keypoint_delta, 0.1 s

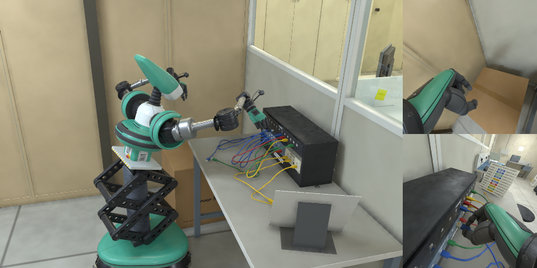R 364 823 1896, 47 88 3, 27 -11 -96, 1, tips 20 36 124, 19 59 125, 6 45 63, -10 43 55, -22 42 50. L -110 814 2409, 21 98 -7, -31 0 -95, 14, tips 15 -27 124, 15 -68 126, 6 -43 74, -10 -40 66, -21 -39 59. Base. Camera 1776, 0 41 91, 100 0 0

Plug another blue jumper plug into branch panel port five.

R497500490501501493498501501t502522491i501478491m500500500r500500500l500500500 L500500500498500495501500504t500500500i500500500m500500500r500500500l500500500 B506504503
